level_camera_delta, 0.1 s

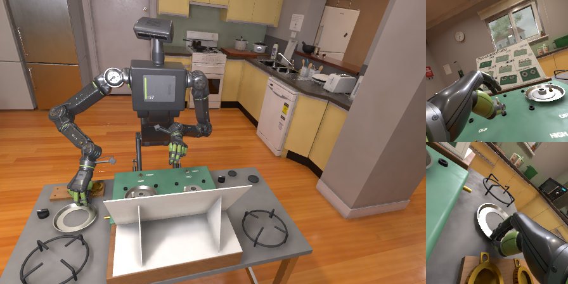R -463 782 743, 0 98 -19, -7 -19 -98, 0, tips 14 37 124, 23 50 125, 5 53 124, -10 41 57, -21 41 52. L -120 644 907, -7 67 -74, -38 67 64, 30, tips 15 -24 124, 23 -69 125, 6 -69 125, -10 -40 66, -21 -39 59. Camera 799, 5 50 87, 99 -11 0

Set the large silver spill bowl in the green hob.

R498506502501501501500t507538478i496483491m500483490r499501499l500501499 L500500499t500501500i500500500m500500500r500500500l500500500
